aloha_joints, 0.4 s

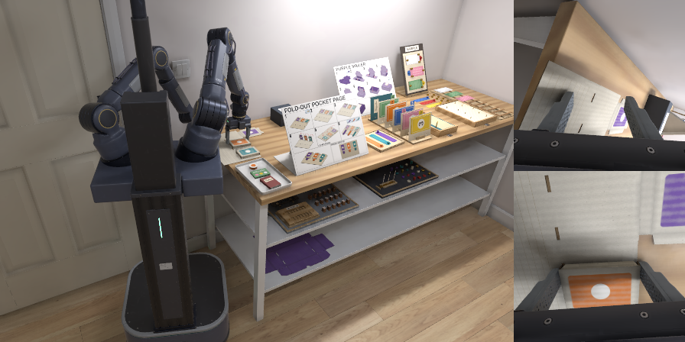R joints -3 51 -38 106 29 27 -67, 408 -340 18, -3 6 -100, 33 -94 -6, 97. L joints -45 78 -6 93 13 -28 72, 478 -228 41, 56 -52 -64, 47 -44 77, 64. Torso joints 571. Base. Camera -1334 -166 945, 83 -13 -53, -14 -99 2
[-0.782, 1.361, -0.101, 1.620, 0.235, -0.491, 1.252, 0.58, -0.049, 0.890, -0.670, 1.851, 0.503, 0.476, -1.165, 0.88, 0.571, 0.000, 0.000, 0.000]

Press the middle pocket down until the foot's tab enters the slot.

[-0.776, 1.371, -0.095, 1.614, 0.227, -0.498, 1.255, 0.59, -0.094, 0.904, -0.679, 1.891, 0.509, 0.390, -1.145, 0.86, 0.571, 0.000, 0.000, 0.000]
